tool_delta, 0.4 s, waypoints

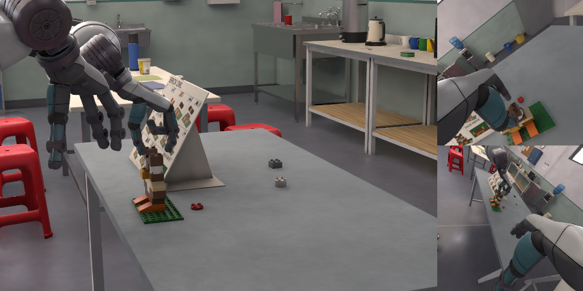R -225 259 1140, 1 100 0, 43 0 90, 119, tips 21 -14 152, 30 130 154, 6 130 155. L -161 385 1703, 1 100 1, -96 2 -27, 25, tips 21 -26 153, 22 -90 154, 9 -54 90. Base. Camera 554, 0 22 98, 100 2 0

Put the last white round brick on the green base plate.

R500500500t500500500i500500500m500500500 L500500470499500500502t500501500i500500500m500499503
